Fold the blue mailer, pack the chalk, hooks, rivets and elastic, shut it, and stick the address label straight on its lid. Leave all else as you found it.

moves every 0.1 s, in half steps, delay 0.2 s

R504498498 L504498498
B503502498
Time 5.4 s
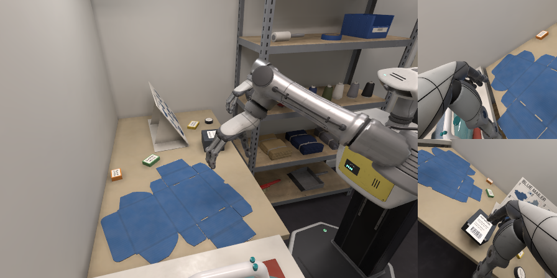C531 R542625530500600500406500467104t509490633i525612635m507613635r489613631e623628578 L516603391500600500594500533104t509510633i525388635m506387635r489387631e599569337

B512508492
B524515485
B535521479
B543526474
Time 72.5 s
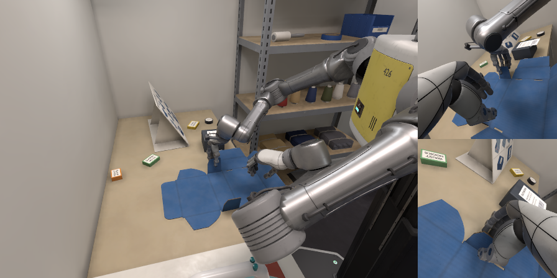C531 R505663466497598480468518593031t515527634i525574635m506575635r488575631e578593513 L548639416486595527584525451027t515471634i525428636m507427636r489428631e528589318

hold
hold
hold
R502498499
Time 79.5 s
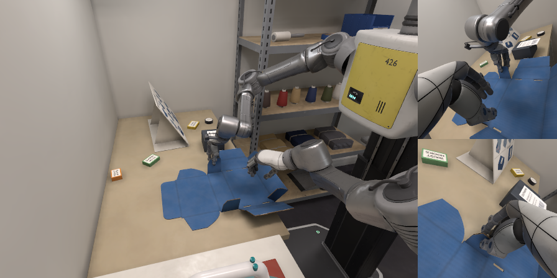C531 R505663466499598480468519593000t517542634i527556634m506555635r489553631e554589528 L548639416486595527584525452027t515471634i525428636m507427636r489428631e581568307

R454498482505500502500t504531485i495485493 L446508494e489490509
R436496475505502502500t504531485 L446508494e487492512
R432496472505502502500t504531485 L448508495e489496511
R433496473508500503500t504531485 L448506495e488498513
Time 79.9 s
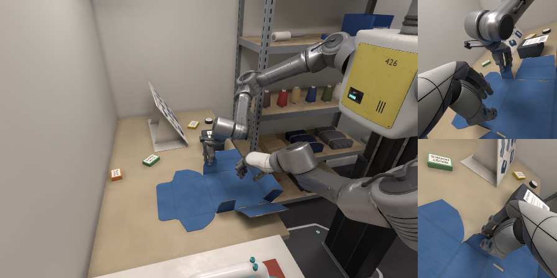C531 R498663463498598482468516593000t517543634i526556634m506555635r489554631e551589524 L537641415487596526584525451027t515471634i525428636m507427636r489428631e580567308

R434496475508500503500t504530485 L448506495e490502513
R433496473506502504500t504530485 L448506495e490502513
R433496473506502504500t504530486 L448508495e489504515
R433496473506502504500t504530486 L448508495501500502500e488506518
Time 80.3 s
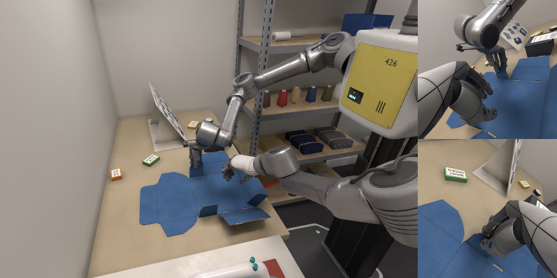C531 R483663458497599487468511594000t517543633i525557635m506555635r489554631e545588511 L524643414487596526584525451027t515471634i525428636m507427636r489428631e577566311

R433496473506502504500t504530486 L448508495
R433498473508500503500t504530486 L446506496
R434498475508500503500t504530486 L446506496
R454496482t504530486r500494497 L462504496500500500500
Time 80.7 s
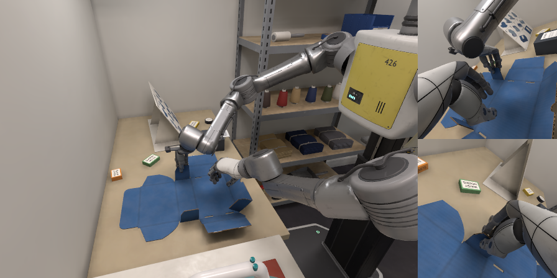C531 R467663452496600492469507595000t517543634i525557635m506555635r489553631e540586494 L512645413487595527583525451027t515471634i525428636m507427636r489428631e575567314

R482496492502500506500t503530486
Rt503530486
Rt503530486
Rt503530486 L503498501
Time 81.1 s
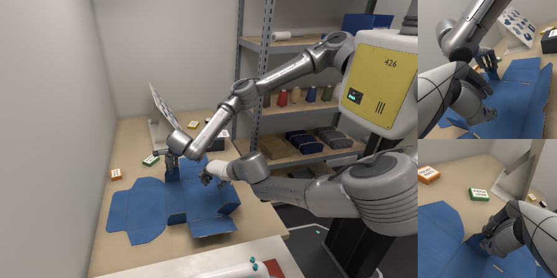C531 R458663448494600495469503595000t517543634i525557635m506555635r489553631e539584477 L505647412487595527583525451027t515471634i525428636m507427636r489428631e573567317

Rt503530486
Rt503530486
Rt503530486 L500500500
Rt503530486
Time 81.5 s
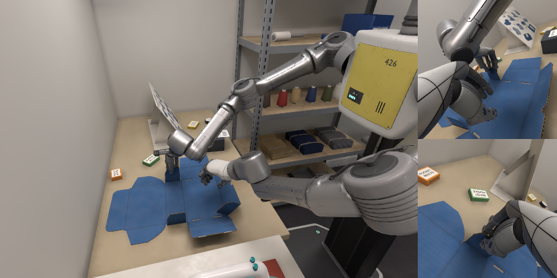C531 R459663449494600495469503595000t517543634i525557635m506555635r489553631e539585478 L506646413487595527583525451027t515471634i525428636m507427636r489428631e573568317

Rt503530486
Rt503530486
Rt503530486
Rt503528487i496485493 L501508497
Rt503526488i497487494m500491495r500495498 L499542492500504500500
Rt502524489i498488494 L495576489500506500500
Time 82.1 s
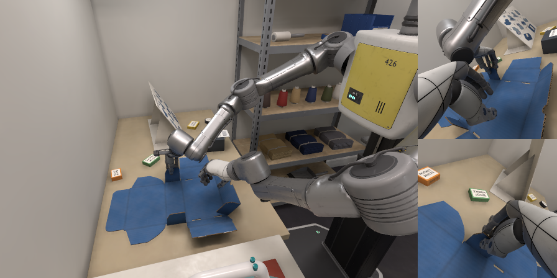C531 R459663449494600495469503595000t517543634i525557635m506555635r489553631e539585478 L505647413487595527583525451027t515471634i525428636m507427636r489428631e573568317

Rt502523491i498488495m500492496r500496498 L494592485501506502500
Rt502522491i498489495 L497588486501506502500
Rt502521491m500493496 L501562491
Rt502521491 L501536497
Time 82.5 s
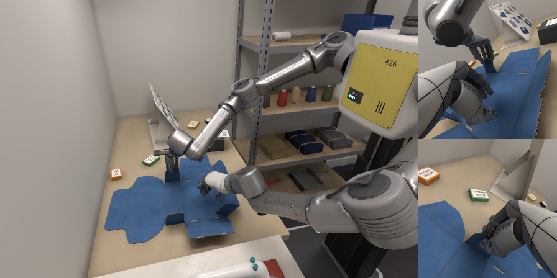C531 R458663449494600495469503595000t517543634i524557635m506555635r489553631e539585478 L504661410488595527581525448027t515471634i525428636m507427636r489428631e577581320

Rt502520491 L503526501
R507496501501502497500t501520492i497490496 L503524501
R516490498501506491500t502520492 L502518499
R526486496501510487500t502520492
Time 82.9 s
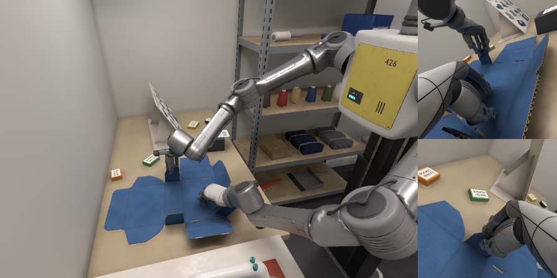C531 R459663449494600495469503595000t517543634i525557635m507555635r489553631e539585478 L504671409488595528581526447027t515471634i525428636m507427636r489428631e581592322

R535486496503508490500t502520492 L500514500500500500500t499507502
R541490500502504499500t502520492i499490496r500497499e495498535 Lt498508503
R546494503500504511500t502521492r500499499 Lt498510503
R550496501497506519500t502521492 Lt498511503
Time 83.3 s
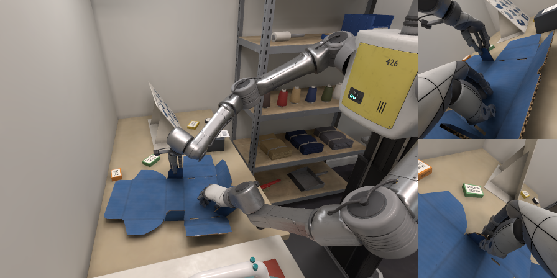C531 R464661448500600496474503597000t517542634i524558635m507556635r489551630e539584478 L504672409488595528581525447021t516465632i525428636m507427636r489428631e581592323

R549504499493508520500t502520492i498488495m499491495 Lt498512503
R544508497491508515500t501519492r500501501 Lt498513503
R530508494t501519492
Rt501519492i498488495 Lt498512502
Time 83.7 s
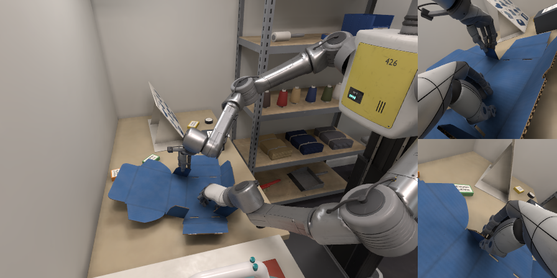C531 R472660450486599496479501598000t517542634i525560635m508557636r489550629e541587492 L504672410489596527581525447023t516467633i525428636m507427636r489428631e581591323

R508510493497498497500t502519493r500499500 Lt498513502
Rt502519492
Rt502519492m498489495 Lt498514502
Rt502519492r500499500
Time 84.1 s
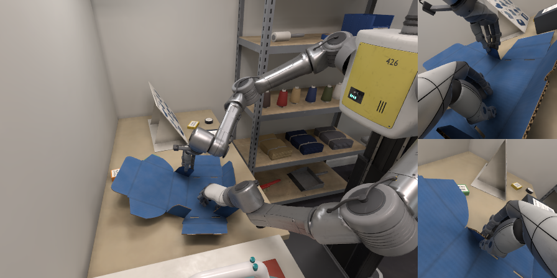C531 R475660450482598494482502598000t517542634i525560635m508558636r489551630e542589495 L504671410489596527581525447024t516468634i525428636m507427636r489428631e581591323

Rt502519493 Lt497515502
R507508491500500496500t502519493
R507508491510508492500t502519492
R504506490518518486500t502519492m499489494 Lt497516502
R504504490524522484500t502519492 Lt497516502
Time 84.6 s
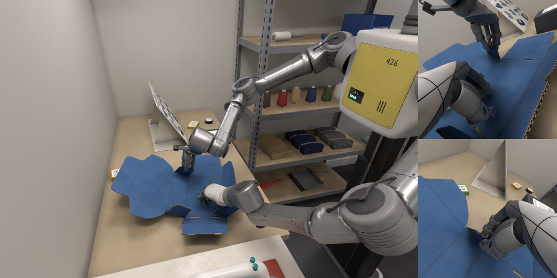C531 R475660450482598495482502598000t517542634i525560635m507557636r489550630e542589494 L504671410489596527581525447025t515469634i525428636m507427636r489428631e580591323

R505502491524522486500t502519493 Lt497517501
R504500494523522486500t502519493i498489496r500497499
R509498496518520491500t502518493r500497498 Lt497517501
R522496500502512504500t502519492
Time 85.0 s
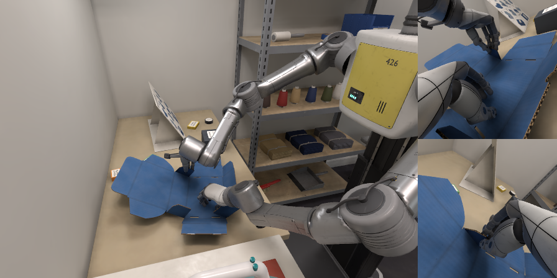C531 R475660450493599513497486599000t517543634i525559635m508556635r489551631e541588475 L504671410489596527581525447026t515469634i525428636m507427636r489428631e580591323

R530494505485504515500t502519492m498491495
R538498513477500518500t502519492r500496498e505534612
R541502511473498520500t502519492e522542606
R534504503478498515500t502519492r500497499 Lt498512503
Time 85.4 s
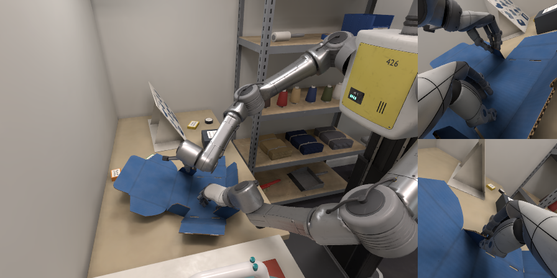C531 R479660450492598516507484599000t517542634i525559635m507556635r489551631e542589475 L504671409489596527581525447029t515473633i525428636m507427636r489428631e580590323

R518504497t502520492 Lt498510503
Rt502520492 Lt498508502
Rt502520492r500499499 Lt499508501
Rt502520492 Lt499507501
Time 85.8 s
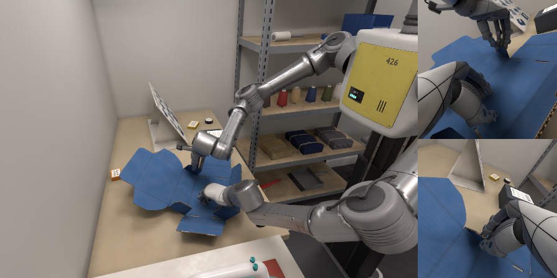C531 R484660453481598503507498600000t517542634i525559635m506556635r488550630e546596491 L504671409489596527581524447031t514475635i525428636m507427636r489428631e580590323

Rt502520492 Lt499506501
R504506494t502520492r501498499 Lt499506501
R503508492t502520492e502494495 Lt499505501e521534515
Rt502520492e505486491 Lt499504501e528534521
